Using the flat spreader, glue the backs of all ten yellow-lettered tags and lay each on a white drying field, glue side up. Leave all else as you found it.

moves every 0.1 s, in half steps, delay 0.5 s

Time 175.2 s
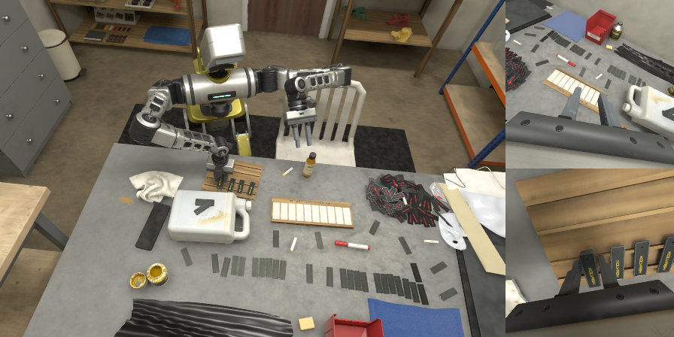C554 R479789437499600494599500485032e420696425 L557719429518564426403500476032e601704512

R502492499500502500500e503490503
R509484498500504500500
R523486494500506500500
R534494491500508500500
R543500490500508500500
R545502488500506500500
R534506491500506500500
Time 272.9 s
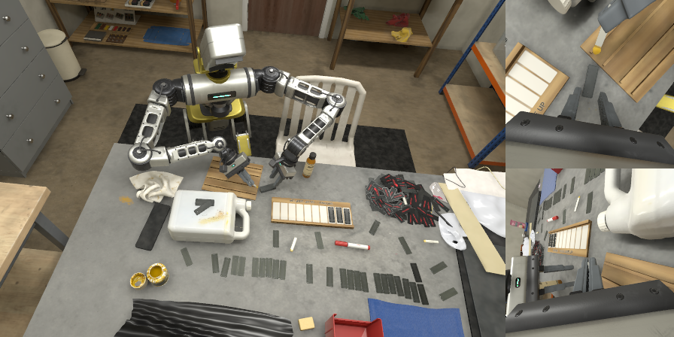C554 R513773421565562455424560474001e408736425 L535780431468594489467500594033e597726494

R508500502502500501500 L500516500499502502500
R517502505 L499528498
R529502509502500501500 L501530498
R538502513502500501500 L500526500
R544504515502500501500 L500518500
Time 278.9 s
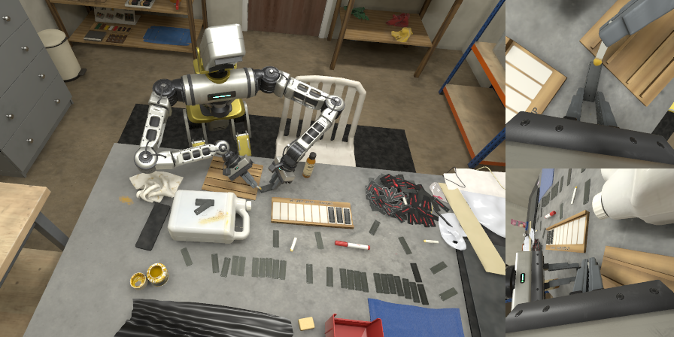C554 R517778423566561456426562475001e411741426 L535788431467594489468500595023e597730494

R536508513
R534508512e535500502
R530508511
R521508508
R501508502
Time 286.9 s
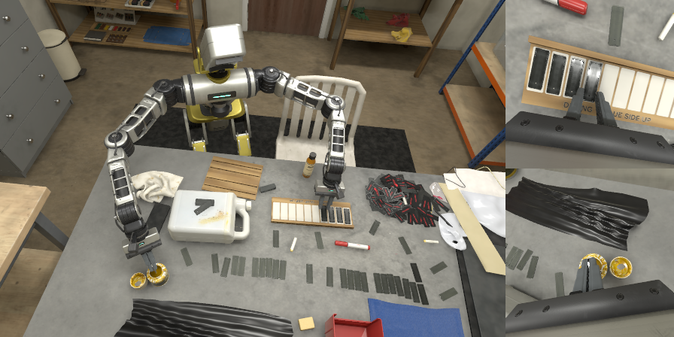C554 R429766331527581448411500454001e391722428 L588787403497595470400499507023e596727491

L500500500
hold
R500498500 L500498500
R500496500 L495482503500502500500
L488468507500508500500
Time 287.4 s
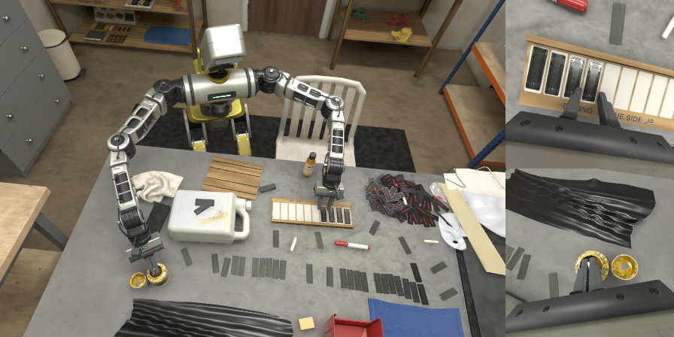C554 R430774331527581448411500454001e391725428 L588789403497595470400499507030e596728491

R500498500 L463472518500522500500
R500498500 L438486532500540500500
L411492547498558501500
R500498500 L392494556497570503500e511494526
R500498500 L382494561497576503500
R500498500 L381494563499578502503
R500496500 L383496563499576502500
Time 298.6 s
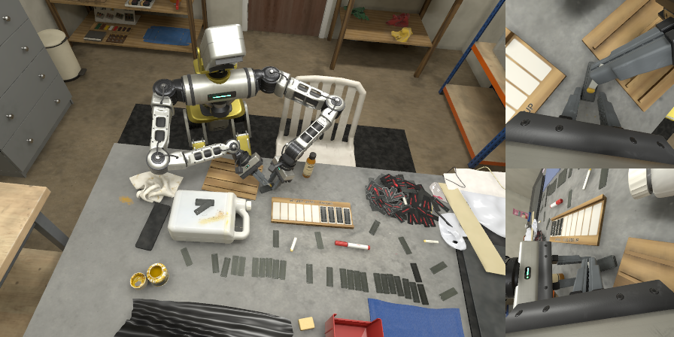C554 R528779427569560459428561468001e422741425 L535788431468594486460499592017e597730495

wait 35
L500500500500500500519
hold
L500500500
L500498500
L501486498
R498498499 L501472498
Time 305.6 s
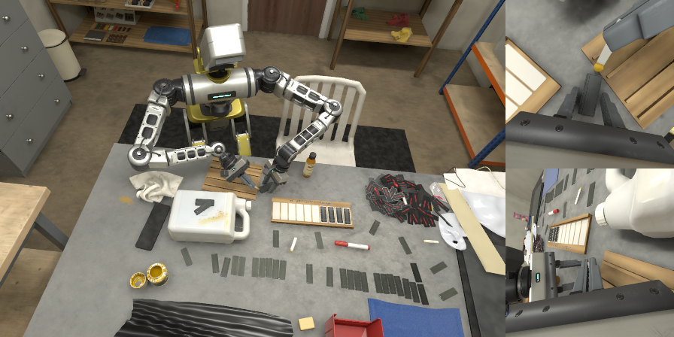C554 R514776421569560459428561468001e406737425 L529791430470594484454500589041e595732490

L500500500
L500498500
L502496501
L513496500500504500500
L525498501500510500500
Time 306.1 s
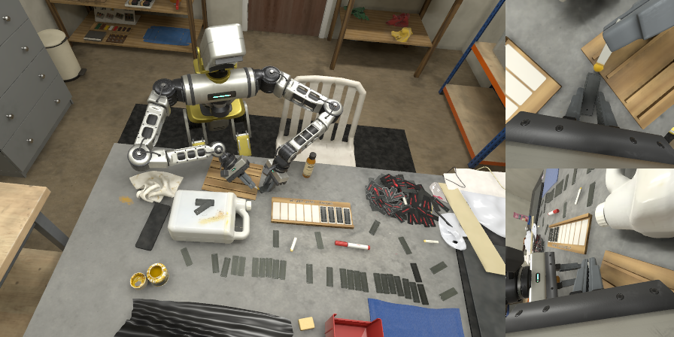C554 R514776421569560459428561468001e406737425 L529791430470594484454500589024e595732490

R504500501 L532500503500512500500
R508500502 L530500503500512500500
R513500504500502500500 L518502501
R518500503 L506504500
R518500503498502499500 L500504500
R517500505498502499500 L498502499500500500513
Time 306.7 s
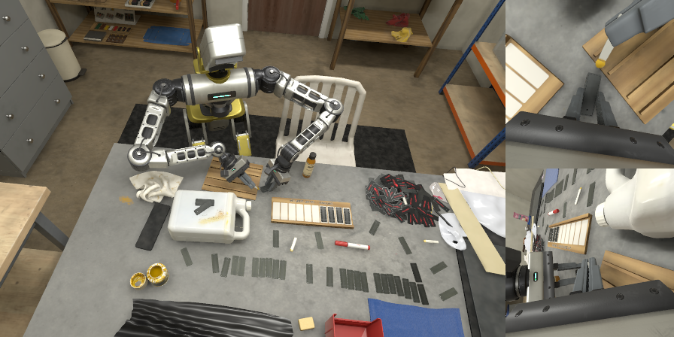C554 R514776421569560459428561468001e406737425 L531791430469594485456500590024e596732492

R515500505500502500500
R510500501500502500500 L500498500500500500503
R504500499 L500484500
L502470501
L510464503e508478509
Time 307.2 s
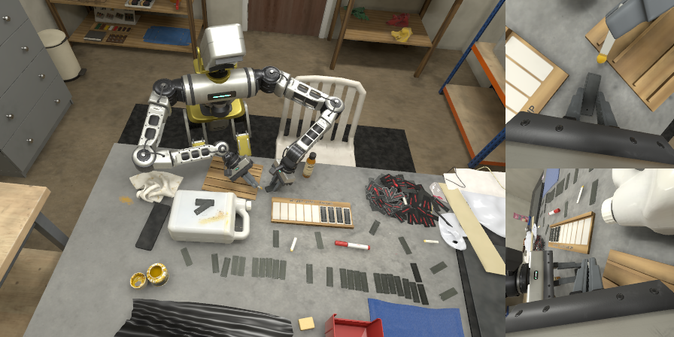C554 R517776422568560459427561469001e411738425 L536791430469594487462500593024e597731494

L519464508500500500497
L522468511
L522476511
L515488505
hold
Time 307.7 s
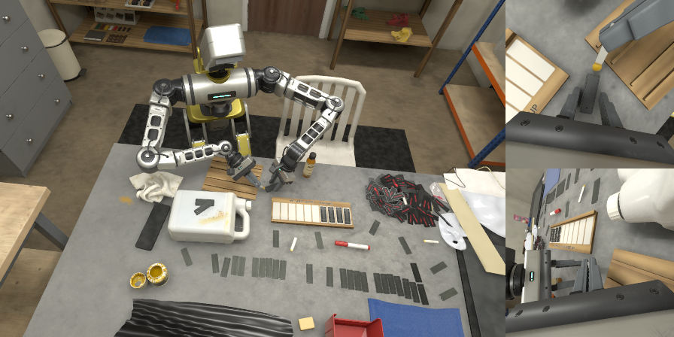C554 R520776422568560457427561470001e414739425 L536789430469594487462500593036e597730494

L500500500
hold
R502500501 L500502500
R509500505 L500516500
R519500508 L498530499
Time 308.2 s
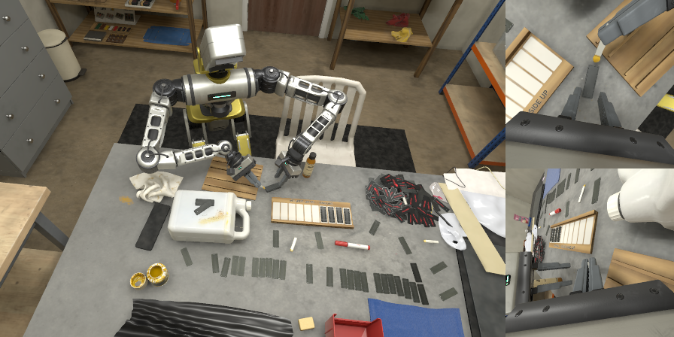C554 R520776423568560457427561470001e414739425 L541781432469594487462500593033e599726499

R530502513e534500498 L498532499
R537504515500502500500e544502499 L500526500
R543506517e549510502 L500518500
R543508517e546514505 L500510500
R533508514e536508504
R526508512 L500500500499500502468
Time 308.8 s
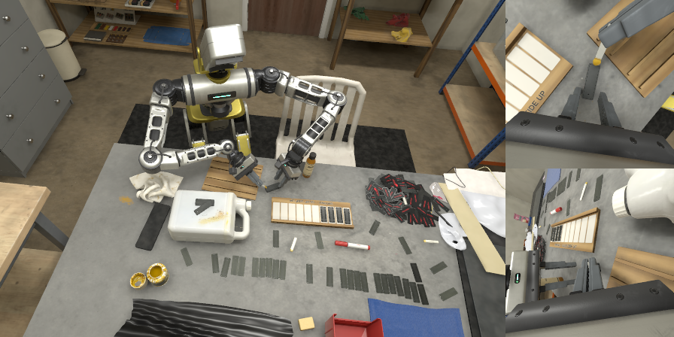C554 R523776424568560457427561470001e416740425 L541785432469594487462500593033e599727499

R522508511
R521506508 L500500500
R519504508
R515506506
R500506500
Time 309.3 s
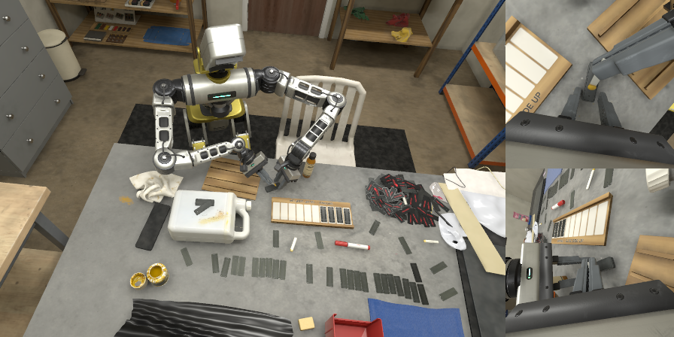C554 R532778428567560457427561470001e428742425 L541788432469594487462500593033e599729498

R485506495
R472506490
R467506486e466494494
R465506485e466490494 L502502501
R465506483e466490494 L502502501
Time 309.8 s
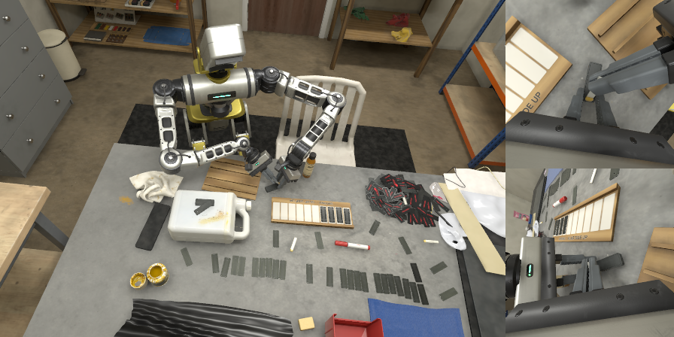C554 R537779430568559456427561470001e433743427 L541788432468594487462500593023e599729499

R465506483
R465506485
R465506485
R467506486
R470506487
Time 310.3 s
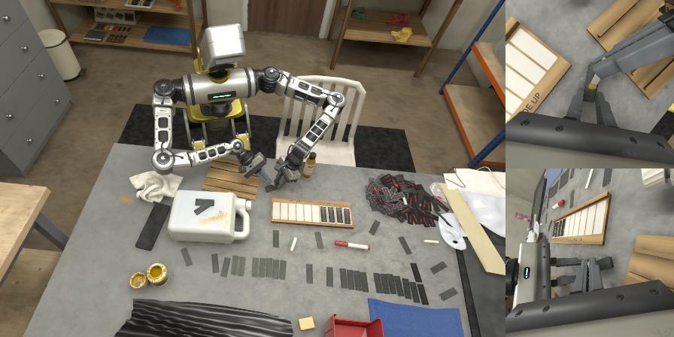C554 R531779428569559457428563470001e426743426 L541788432467594487462500593023e599729499

R478506489
R495506496
R512506503e520496497
R525506507e530498496
R532506512e535506500
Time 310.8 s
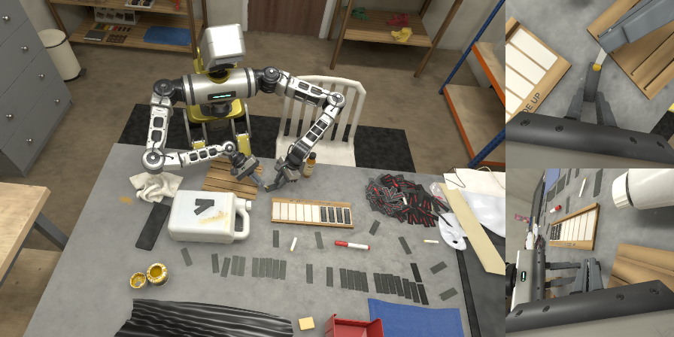C554 R523779424569559457428562470001e418742425 L541788432467594487462500593023e599729499

R531506513e535508502
R533506514e537506503
R533506514e537504503
R533506514e535502502
R533506514
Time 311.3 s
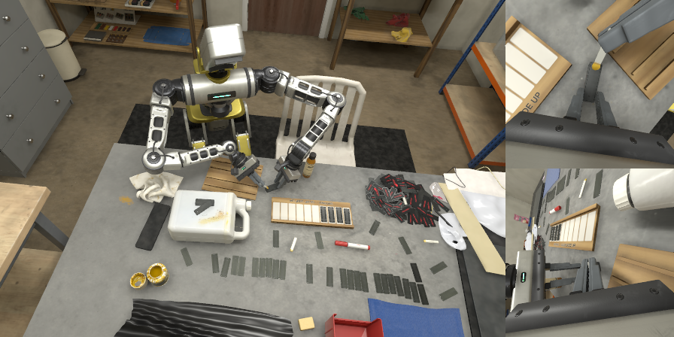C554 R525779425568559457427562470001e418741425 L541788432468594487462500593023e599729499

R531506515
R528506512
R521506508
R504506501
R485506494
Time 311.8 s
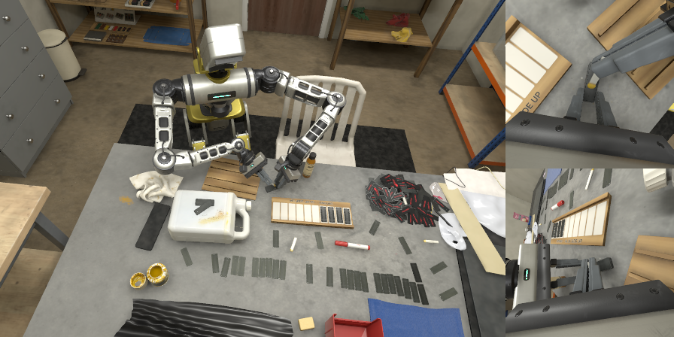C554 R533779428568559456427561470001e428742426 L541788432468594487462500593023e599729499

R472506490
R467506486e466494494
R465506485e466490494
R463506483e464492496
R463506483e466494496
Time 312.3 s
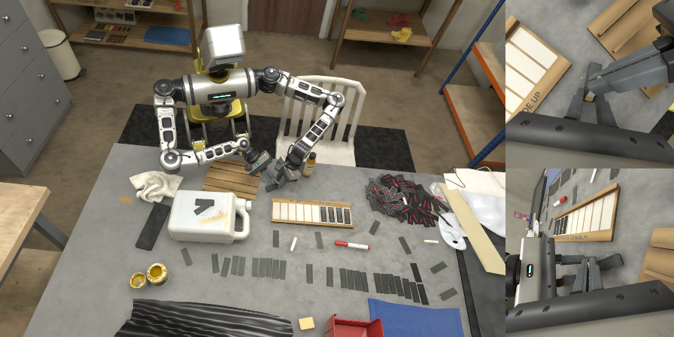C554 R537779430568559457427562470001e433743427 L541788432468594487462500593023e599729499

R465504485e468492497
R465504485e467494499
R467506484e467492499
R474506488
R480506490
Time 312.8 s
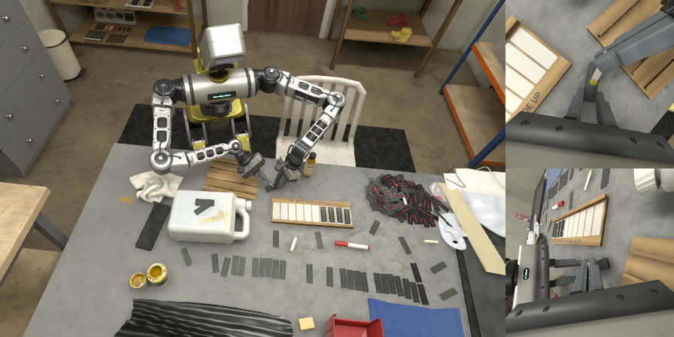C554 R530779427569559457428563470001e424743426 L541788432468594487462500593023e599729499

R486506492
hold
hold
R502504499
R512504503
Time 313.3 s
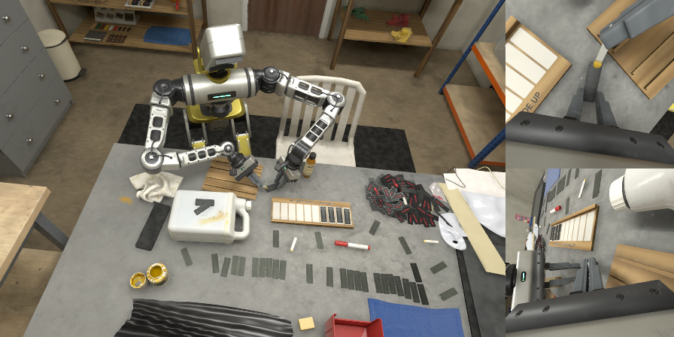C554 R522779424569559457428563470001e416741425 L541788432468594487462500593023e599729499

R523504507
R530506511
R531506513500500500500
R533506514
R533506514e537502503
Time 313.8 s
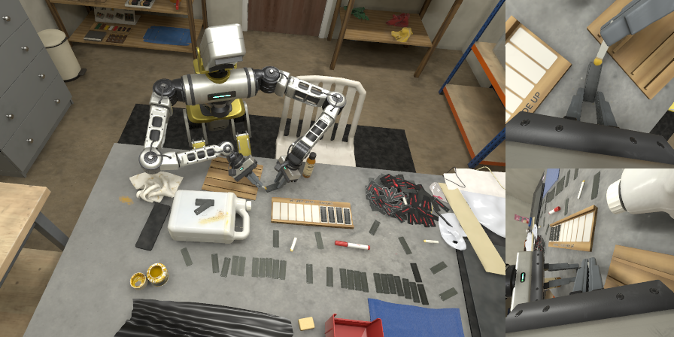C554 R522779424568559457427562470001e415741425 L541788432468594487462500593023e599729499

R533506514e537496501
R533506514e536504504
R531506513e534506506
R528506512
R521506508
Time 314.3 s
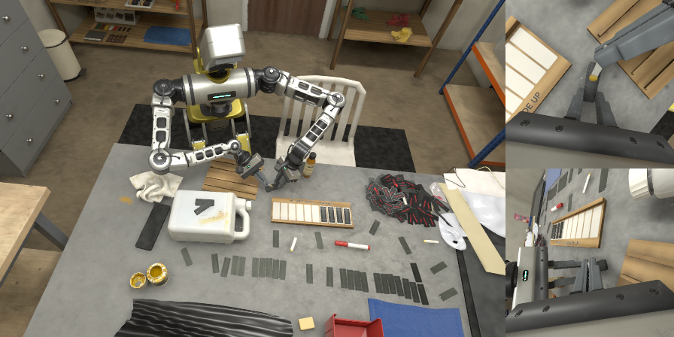C554 R530779427568559456427562470001e424743425 L541788432468594487462500593023e599729499

R504506501
R485506494
R472504490
R465504485
R465504485
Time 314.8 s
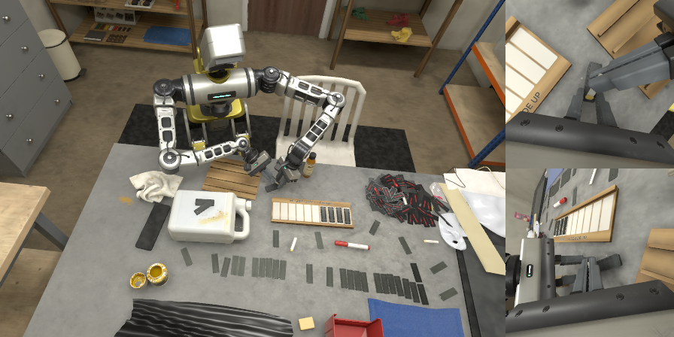C554 R537779430568559456427562470001e432743426 L541788432468594487462500593023e599729499

R465504483
R465504483e466488494
R465504483
R467504484
R467504486
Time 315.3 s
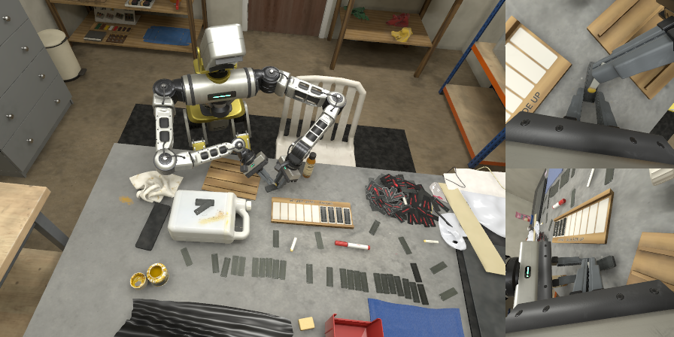C554 R533779429569559457428563470001e428743426 L541788432468594487462500593023e599729499

R472504488
R480504490
R495504496
R512504503
R525504507
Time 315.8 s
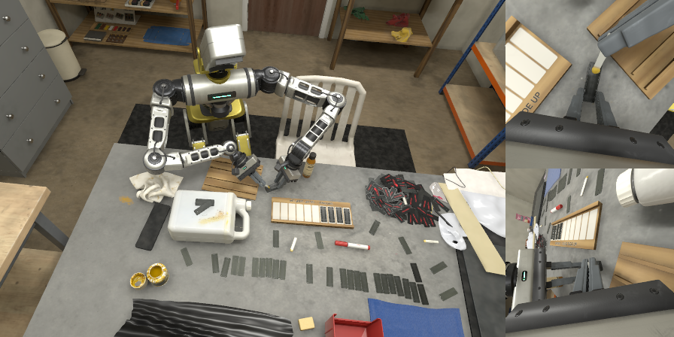C554 R524779425569558457428563470001e419742425 L541788432468594487462500593023e599729499

R532506512e538500499
R531506513
R533506514
R533506514
R533506514
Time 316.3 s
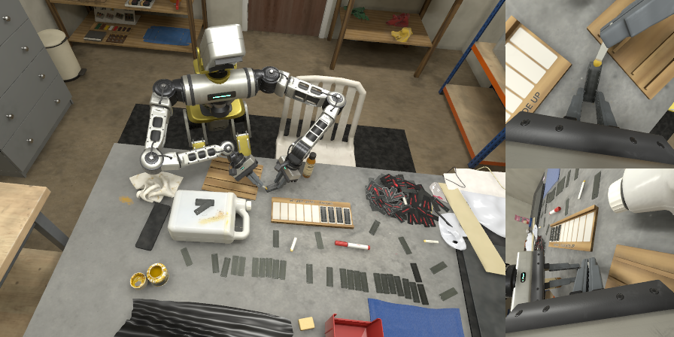C554 R523779424568559457428562470001e416742425 L541788432468594487462500593023e599729499

R533506514
R533506514
R530506513e530500505
R522506511
R503506503
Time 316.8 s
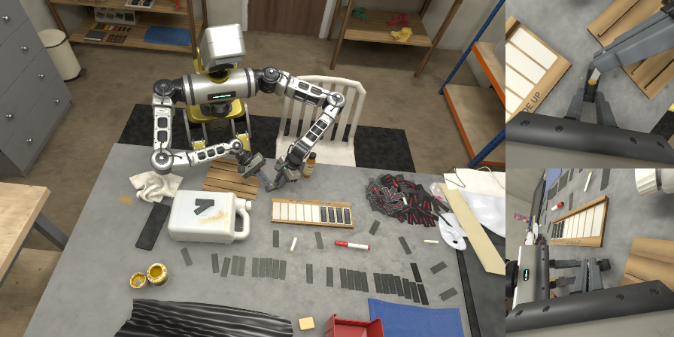C554 R531779427568559456427562470001e425743425 L541788432468594487462500593023e599729499

R485506495
R472504490
R465504485
R465504483
R465504483e468490495
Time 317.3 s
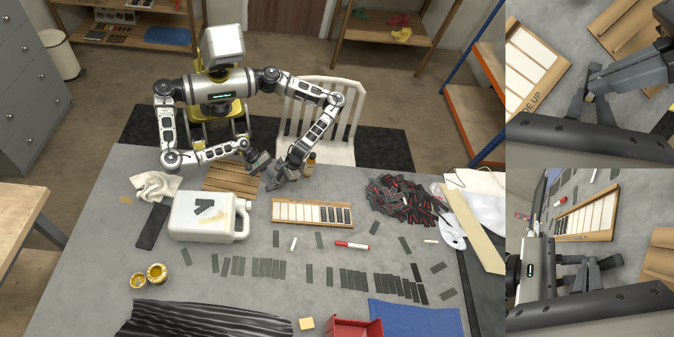C554 R537779430568559456427562470001e433743427 L541788432468594487462500593023e599729499

R465504483e468488495
R465504483e468490497
R467504484
R467504486
R472504488
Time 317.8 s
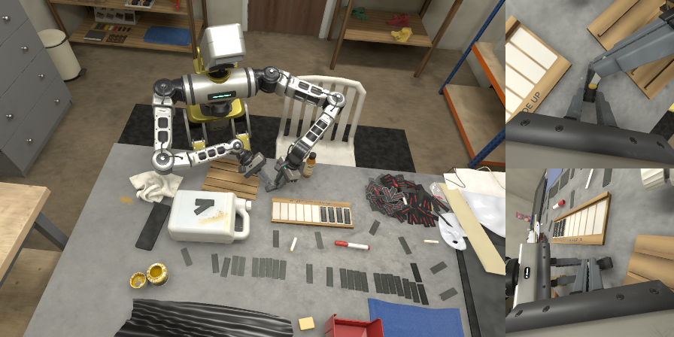C554 R532779428569558457428563470001e426744426 L541788432468594487462500593023e599729499

R480504490
hold
R493504496
hold
hold
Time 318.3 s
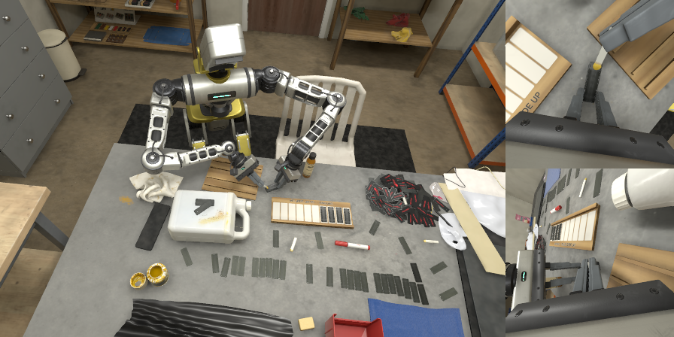C554 R523779424569558457428563470001e417742425 L541788432468594487462500593023e599729499

R490482493
R483454487498500506500 L501500498
R474420476497500510500e482426484 L502484499
R463400462496498513500e470406487 L508468494501494498500
R457388456495498515500e464400494 L525472480501480498500
R453388453495498515500e458402502 L544484465502464499500e502492501
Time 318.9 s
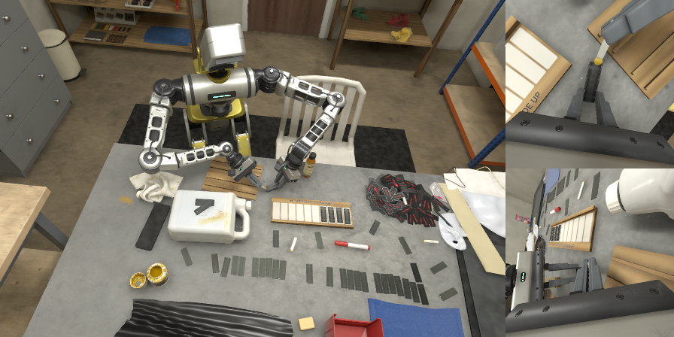C554 R521779424569559457428563470001e415742425 L541788432468594487462500593023e599729499

R447404447495496515500 L565494450502446501500
R438424436494498515500 L579494438501432498500
R426458426495498515500 L586500434503426497500
R419480415495498515500 L586498434503426497500
R409494406494498515500 L585498438501428496500
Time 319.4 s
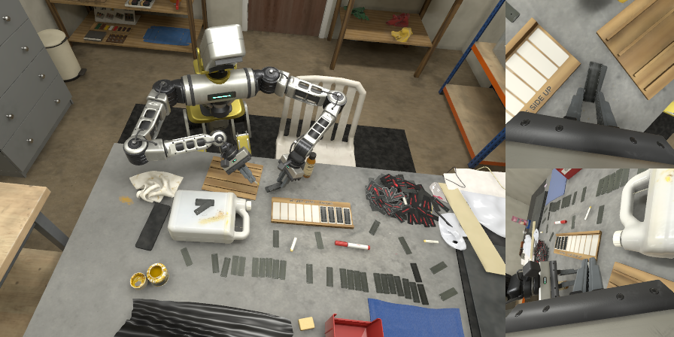C554 R512755415563564456422554467001e408723423 L545784429470594484453500588023e599727499

R404500403493496517500e446500526 L582498443501432498500
R400502401495496517500e455498524 L564498454501448498500
R400502400493498517500e467498519 L543498469501466498500
R400504400493498517500 L521500485501482498500
R400502400495496517500 L507500496
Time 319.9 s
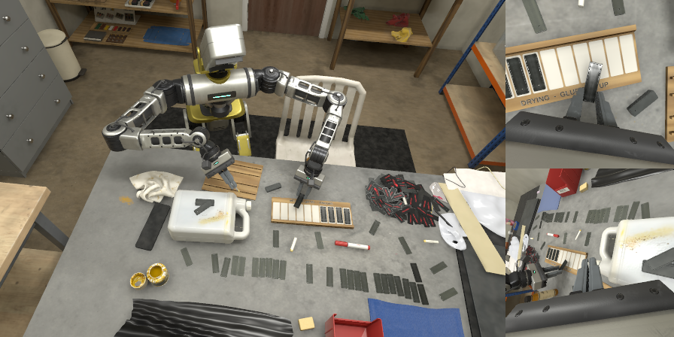C554 R492740395554570454416540463001e393710428 L567783413486595472409499542023e599726497

R400502400495496517500
R402504402493498517500
R407520406493498517500
R412540411493498517500e518508489
R421562420493498517500
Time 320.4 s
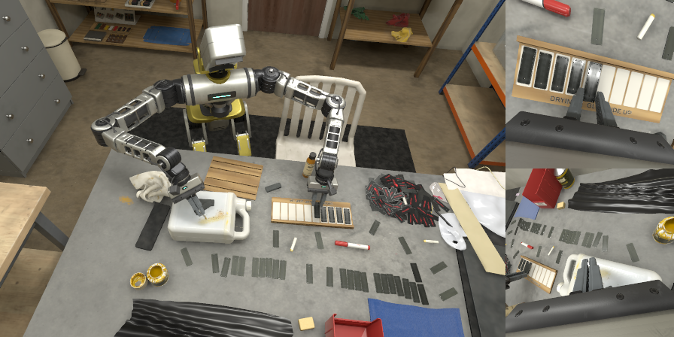C554 R465741367544575451412525459001e382710433 L580782404498595470400500507023e596726491

R433572430493498517500
R451568448494498513500
R467548465495498509500
R484524483
hold
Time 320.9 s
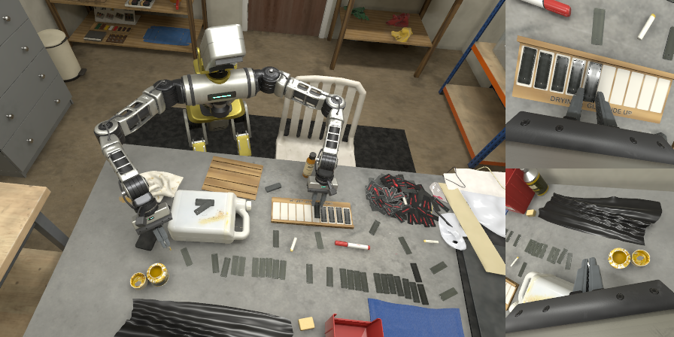C554 R440747341534579449411510455001e384713432 L579782404498595470400500507023e596726491

R502500501499500502500
hold
R502502501 L500504500
R502516501 L500514500
R502532501 L500526500
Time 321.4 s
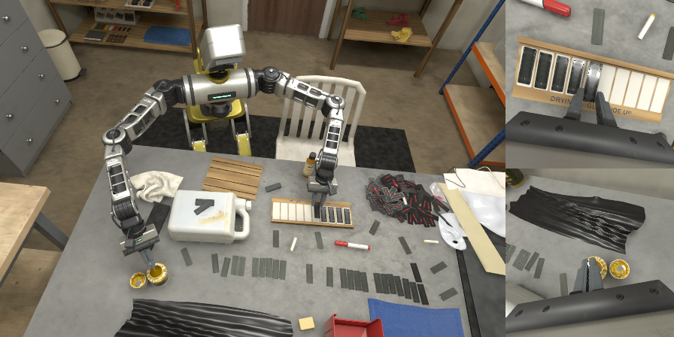C554 R429759331529580447411501454001e390719429 L579782404498595470400500507023e596726491

R500546500 L500530500
R500554500 L500524500
R498550499 L500514500
R500538500 L501504498500500500510
R500520500 L500500500500500500507
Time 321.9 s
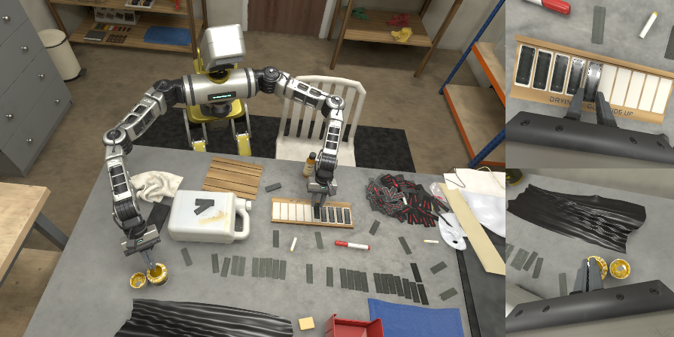C554 R430762331528580447411500454001e390719429 L579784404498595470400500507023e596726491

hold
hold
hold
R500498500
R500496500 L500496500
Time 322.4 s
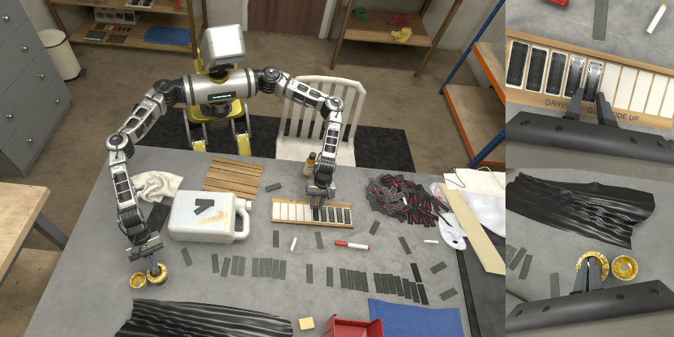C554 R430774331528580447411500454001e390725429 L580789404498595470400500507031e596728491

L498482501500502500500
R500498500 L490468505500506500500
R500498500 L474474517500520500500
R500498500 L455488533498538501500
R500496500 L434494547498556501500e514494531
L418496559498568501500e512492529
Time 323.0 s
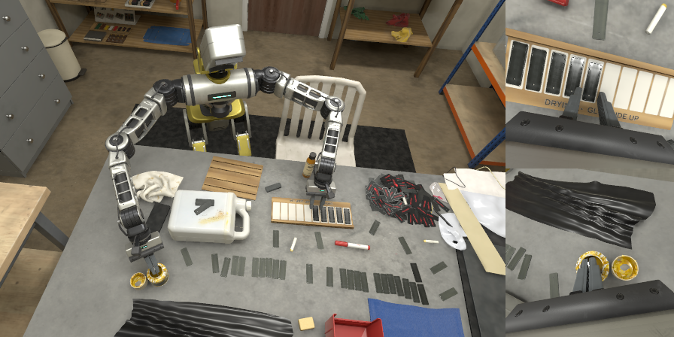C554 R430774331528580446411500454001e390725429 L579788404498595470400500507030e596728491

L412496564499572502500
R500498500 L414496564499574504503
L416496565499572504500
L421496562499566502500
R500498500 L438496548499552502500
